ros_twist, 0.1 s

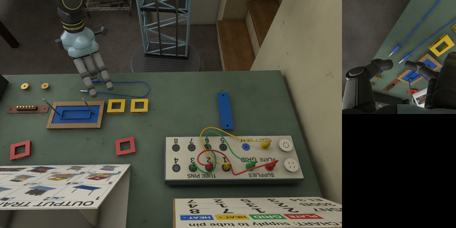R 656 -179 75, 13 -9 -99, 74 67 4, 27, tips 0 -26 158, 30 122 159, 0 24 160, -30 125 157. Camera 1130 192 678, -48 -7 -88, -12 99 -2

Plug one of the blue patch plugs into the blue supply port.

twist: {linear: {x: -0.014, y: 0.006, z: -0.143}, angular: {x: -0.14, y: -0.47, z: -0.03}}
gripper: {position: 0.027}
thumb: {thumb_x: 0.000, thumb_y: 0.000, thumb_z: 0.000}
index: {index_x: 0.000, index_y: 0.000, index_z: 0.000}
middle: {middle_x: 0.000, middle_y: 0.000, middle_z: 0.000}
ring: {ring_x: 0.000, ring_y: 0.000, ring_z: 0.000}
